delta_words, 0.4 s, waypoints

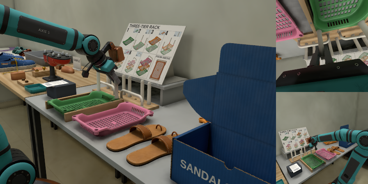R -97 292 1131, 48 77 42, -67 2 74, 16. Base. Camera 1195, 0 29 96, 100 -1 0

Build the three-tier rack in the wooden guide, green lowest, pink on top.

R left 4 down 10 tipleft 1 close 16 B500500500
